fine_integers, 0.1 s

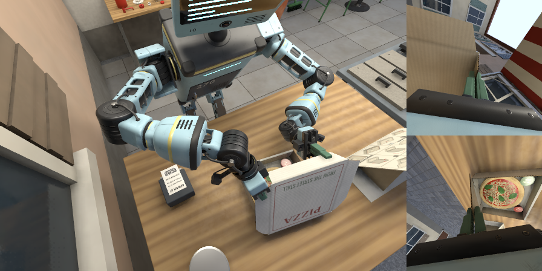R 650 -125 270, 47 28 -83, -88 14 -45, 5. L 643 122 280, 82 -20 54, -53 8 84, 2. Base. Camera 707 -315 835, -48 19 -86, 43 90 -4
64988,-12475,27023,-17523,18757,-1636,452,64344,12161,28026,8657,6460,12523,220,0,0,0

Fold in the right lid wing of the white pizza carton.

64844,-12348,26867,-17577,18732,-1586,0,64435,12191,28151,8546,6544,12597,42,-11,-2,-3
